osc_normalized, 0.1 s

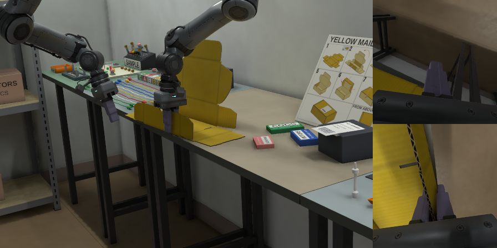R 226 101 836, -5 1 -100, -97 23 5, 13. L 179 328 850, 7 -33 -94, 22 93 -30, 0. Base. Camera -969 -1136 1327, 69 67 -27, 68 -73 -7

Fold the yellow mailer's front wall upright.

[-0.002, -0.002, 0.001, -0.002, 0.000, 0.008, 0.79, 0.000, 0.000, 0.000, 0.000, 0.000, 0.000, 1.00, 0.000, 0.000, 0.000]
